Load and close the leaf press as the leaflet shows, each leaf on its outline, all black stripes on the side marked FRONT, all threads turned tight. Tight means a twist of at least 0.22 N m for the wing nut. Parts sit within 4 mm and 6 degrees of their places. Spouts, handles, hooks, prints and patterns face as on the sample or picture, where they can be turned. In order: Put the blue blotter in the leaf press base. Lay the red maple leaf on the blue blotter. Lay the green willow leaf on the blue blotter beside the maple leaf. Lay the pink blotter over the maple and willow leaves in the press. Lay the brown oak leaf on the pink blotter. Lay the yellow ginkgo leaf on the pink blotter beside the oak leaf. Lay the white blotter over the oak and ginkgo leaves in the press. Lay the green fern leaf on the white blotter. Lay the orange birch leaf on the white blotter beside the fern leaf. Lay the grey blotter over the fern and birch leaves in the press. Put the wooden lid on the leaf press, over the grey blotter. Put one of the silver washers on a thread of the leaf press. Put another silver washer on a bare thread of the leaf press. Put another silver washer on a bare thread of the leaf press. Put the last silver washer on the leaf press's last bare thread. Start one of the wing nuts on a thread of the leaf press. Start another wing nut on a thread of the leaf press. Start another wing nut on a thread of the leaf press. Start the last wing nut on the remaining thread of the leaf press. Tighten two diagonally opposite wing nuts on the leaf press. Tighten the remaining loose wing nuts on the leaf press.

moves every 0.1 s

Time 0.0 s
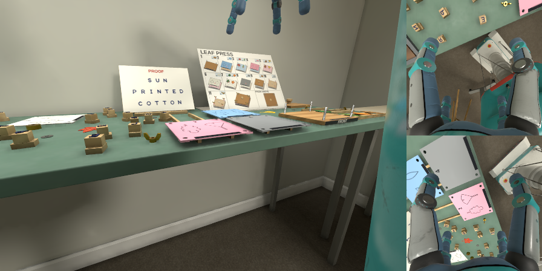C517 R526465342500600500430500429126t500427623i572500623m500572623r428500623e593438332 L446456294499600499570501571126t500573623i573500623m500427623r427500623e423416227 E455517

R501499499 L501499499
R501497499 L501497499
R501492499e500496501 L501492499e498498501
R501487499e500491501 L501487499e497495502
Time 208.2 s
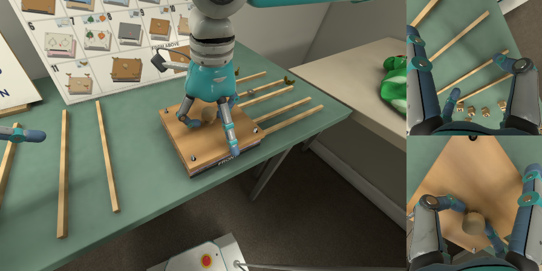C550 R500556312500600500588500547040t500472612i590500614m500526611r410500614e573498320 L427541272500600500560500420076t500545623i592500612m500456623r405500610e367465237 E480550

Rt500497500i507500494m500506500r496500497
Rt500499499i505500496r495500496 Li502500498
Rt500500499 Li504500496
Rr497500497
Rr498500498
hold
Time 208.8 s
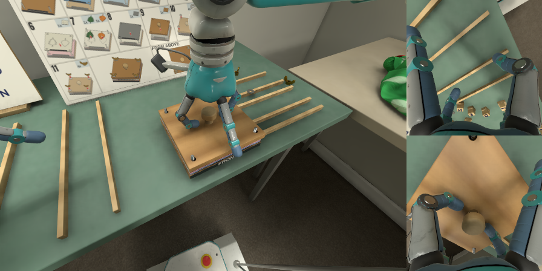C550 R501556312500600500588500547045t500471611i596500609m500529611r405500610e573498320 L427541272500600500560500420076t500545623i592500612m500456623r405500610e367465237 E480550

R500497499r497500497 L499499499t500496498m500504497r499500499
R500489500 L490499496500499500500t500490493m500512489
R500480500 L479498493500498500500t500488490m500513489
R500468499r498500498 L466498489500497500500t500488490m500512491
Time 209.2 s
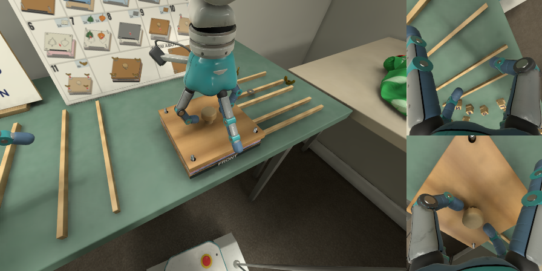C550 R500552312500600500588500547045t500471611i596500609m500529611r406500610e573496321 L423541271500600500561500421057t500536618i592500612m500466615r405500610e365463233 E480550

R502458499 L455498486500496500500t500490494m500511496
R511453500 L447498484500495500500m500511498
R521453500 L443498483500495500500t500496499m500506499
R536463501r498500498 L441498483500495501500t500497499m500505499
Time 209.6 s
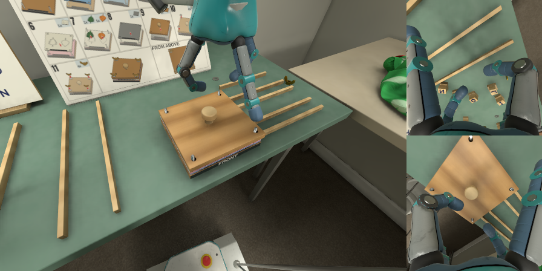C550 R505533312500600500588500547045t500471611i596500609m500529611r407500611e577486324 L401540265501600500567499425036t500526612i592500612m500477611r405500610e359457212 E480550

R547476501 L441498483500495501500t500495499m500502500
R554489501 L442498482500495500500t500500499m500503500
R556496501r498500498 L441498482500495500500t500501499i503500498m500504499r501500500
R556498501 L441498482500495501500t500500499i504500496m500501500r498500498
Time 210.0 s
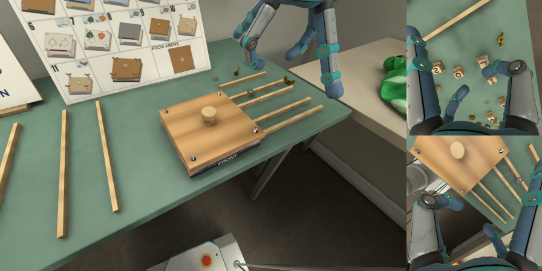C550 R527527313499600500588500547045t500471611i596500609m500529611r407500612e600479320 L375540257501600500572499431031t500525611i592500612m500480611r406500610e359451195 E480550

R556499501 L441498483500495501500t500497500i502500498m500502499r500500499
R555499502r498500498 L441498483500494500500i503500497m500498501r497500497
R553500502 L441499482500494500500t500499500i501500499m500501499
R543507501r498500498 L442503483500495501500t500498501i502500499m500498501e500500500
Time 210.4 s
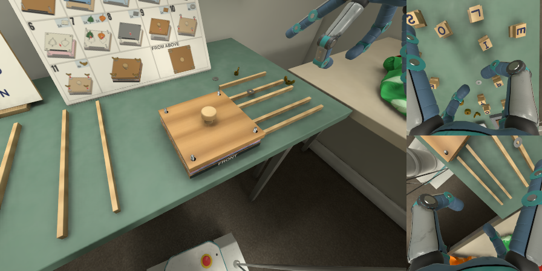C550 R551527314499600500588500547045t500471611i596500609m500529611r409500613e623468305 L350540250501600500578499437028t500522611i595500609m500480611r408500612e361449188 E480550

R531515500 L445510484500496501500r496500496
R518516500 L457525489500497501500
R507513500 L470540491500497501500
R501507500 L484539495
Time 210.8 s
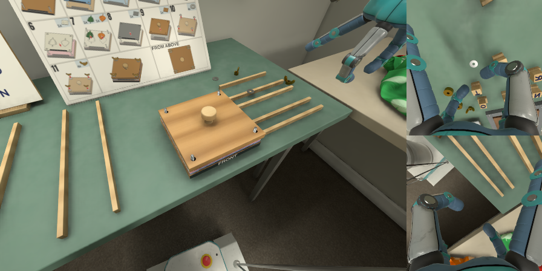C550 R560533315500600500588500547045t500471611i596500609m500529611r410500614e629465298 L332548245500600500581500441028t500521611i596500608m500479611r408500612e359454193 E480550

R500502500 L495531498
L500518500
L501509499500500500500
L501504499
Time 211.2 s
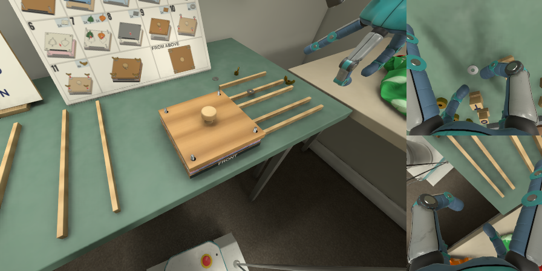C550 R560534315500600500588500547045t500471611i596500609m500529611r410500614e629466298 L329560244500600500582500442028t500521611i596500608m500479611r408500612e359460196 E480550

hold
L500499500
hold
hold
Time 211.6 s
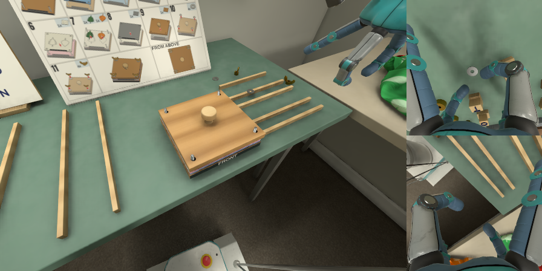C550 R560534315500600500588500547045t500471611i596500609m500529611r410500614e629466298 L329561244500600500582500442028t500521611i596500608m500479611r408500612e358460197 E480550

L500506502
L500513503
L500514502
L500510500
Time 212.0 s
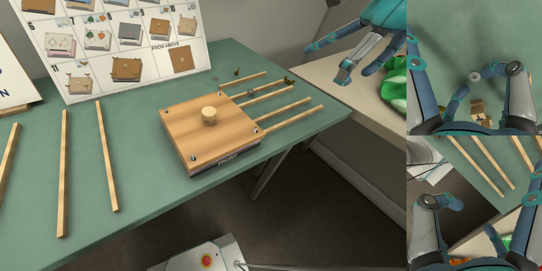C550 R560534315500600500588500547045t500471611i596500609m500529611r410500614e629466298 L329566245500600500582500442028t500521611i596500608m500479611r408500612e358464199 E480550

L500505499
hold
hold
hold
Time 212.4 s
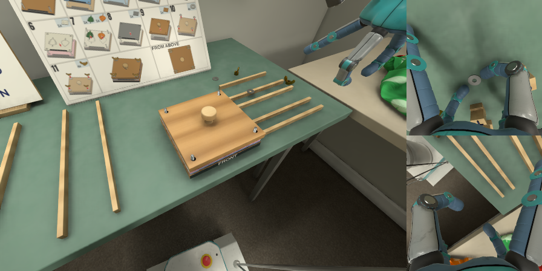C550 R560534315500600500588500547045t500471611i596500609m500529611r410500614e629466298 L329567245500600500582500442028t500521611i596500608m500479611r408500612e358465199 E480550

L500500500
Lt500496500m500505500
Lt500495500
L500501499m500505500
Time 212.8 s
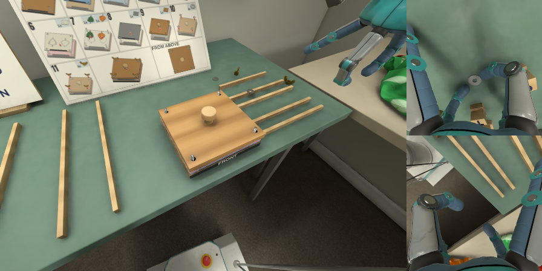C550 R560534315500600500588500547045t500471611i596500609m500529611r410500614e629466298 L329567245500600500582500442025t500519611i596500608m500481611r408500612e358465199 E480550

Lt500496500m500505500
Lt500496500m500505500
L500501500m500505500
L500502500t500501500m500501500
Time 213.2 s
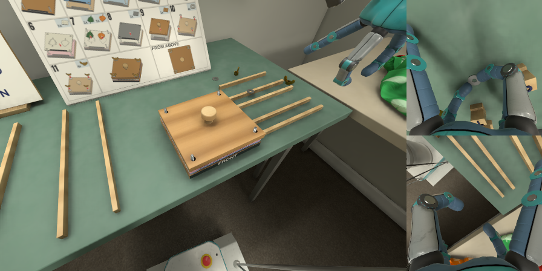C550 R560534315500600500588500547045t500471611i596500609m500529611r410500614e629466298 L329567245500600500582500442015t500514611i596500608m500486611r408500612e358465199 E480550

Lt500499498i498500502m500504497r497500498
L501502499t500497497i495500504m500505496r501500500
L501501499t500497498r503500502
Li495500504m500505498r505500504
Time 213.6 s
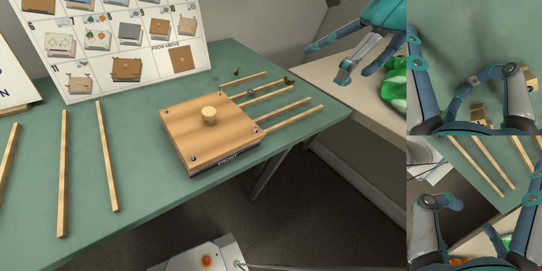C550 R560534315500600500588500547045t500471611i596500609m500529611r410500614e629466298 L329568245500600500582500442015t500515610i594500611m500486610r407500611e358465199 E480550

Lt500497499i495500504r505500504
L501502499
hold
Li495500504r505500504
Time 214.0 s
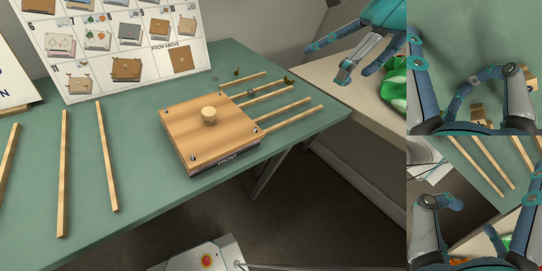C550 R560534315500600500588500547045t500471611i596500609m500529611r410500614e629466298 L329568245500600500582500442015t500515611i593500612m500486611r408500612e358465199 E480550

hold
L501501499
hold
L500502499
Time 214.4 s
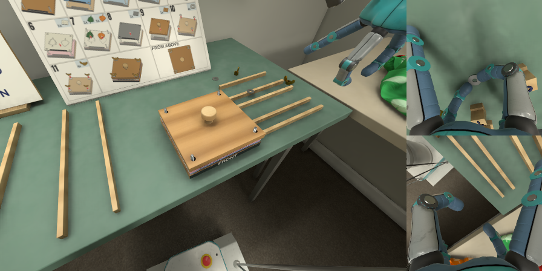C550 R560534315500600500588500547045t500471611i596500609m500529611r410500614e629466298 L329567245500600500582500442015t500515611i592500612m500486611r409500613e358465199 E480550

hold
hold
Rt500506500m500495500r494500495 L501492499
Rt500509500 L501480499
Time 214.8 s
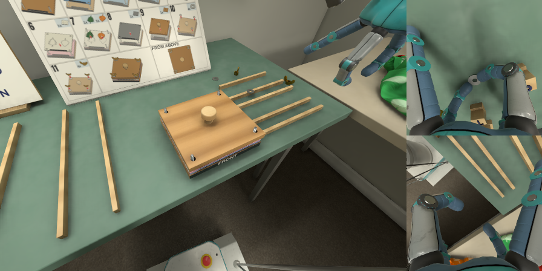C550 R560534315500600500588500547044t500472611i596500609m500529611r409500613e629466298 L329566245500600500582500442015t500515611i591500613m500487611r410500614e358464199 E480550

Rt500506500m500495500 L501465500t500496498i495500503m500505497
Rt500504500m500495500 L504454501
Rt500499499m500497499 L514450503500501500500i497500502
Rt500502498i497500502m500495497r502500501 L525452506500502500500i495500503
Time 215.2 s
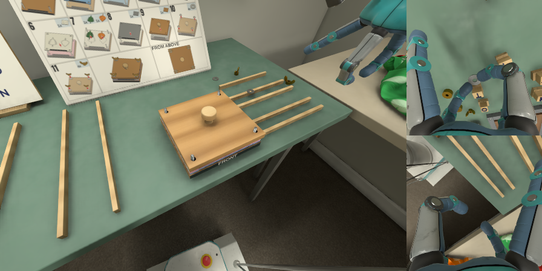C550 R560534315500600500588500547032t500478611i596500609m500523611r404500609e629466298 L332549246500600500581500442015t500515611i586500617m500487611r413500616e359454192 E480550

Rt500499499i499500500m500498499r500500499 L539463510500503499500
Rt500502499i498500502m500496498r501500501 L550477513500504499500
Rt500499501i502500498m500501501r498500498 L556490514500505499500
Rt500502500i499500501m500497499r501500501 L557497514501505499500
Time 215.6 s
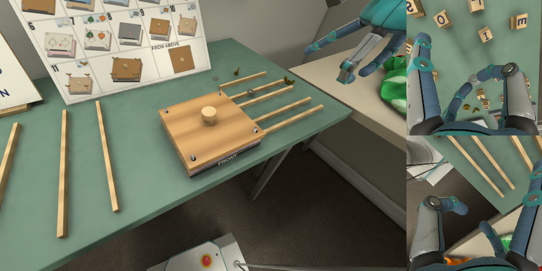C550 R560534315500600500588500547028t500479610i595500609m500520609r404500609e629466298 L352538251500600500578500437015t500515611i582500619m500487611r413500616e361448188 E480550

Rt500500501i501500499m500500501r500500499 L557499515501504499500i498500501
Rt500502499i499500500m500496499r501500500 L558499515500504499500e497504517
Rt500500501i502500498m500501502 L558499515500505499500e497506524
Ri503500497 L558499515501505499500
